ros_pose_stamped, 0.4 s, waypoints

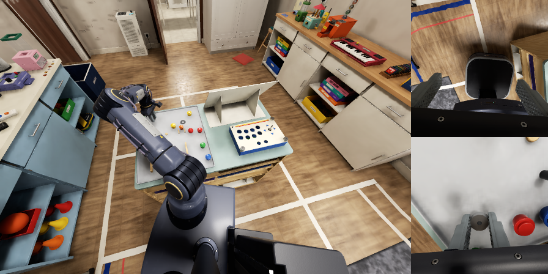R 399 -639 49, 0 0 -100, 4 100 0, 25. L 425 131 376, 0 0 -100, 0 -100 0, 110. Base. Head -83 57. Camera -18 -72 754, 6 -55 -83, -99 -12 0
right_pose: {position: {x: 0.3985, y: -0.6395, z: 0.0491}, orientation: {x: 0.019, y: 1.000, z: 0.000, w: 0.000}}
right_gripper: {position: 0.0248}
left_pose: {position: {x: 0.4254, y: 0.1310, z: 0.3763}, orientation: {x: -1.000, y: 0.000, z: 0.001, w: 0.001}}
left_gripper: {position: 0.1100}
base: {forward: 0.0000, left: 0.0000, turn_left: 0.000}
head: {pan: -1.451, tilt: 0.986}

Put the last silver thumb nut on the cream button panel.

right_pose: {position: {x: 0.2605, y: -0.5817, z: 0.0644}, orientation: {x: -0.198, y: 0.980, z: -0.002, w: -0.001}}
right_gripper: {position: 0.0003}
left_pose: {position: {x: 0.4253, y: 0.1310, z: 0.3763}, orientation: {x: -1.000, y: 0.000, z: 0.001, w: 0.000}}
head: {pan: -1.449, tilt: 0.986}
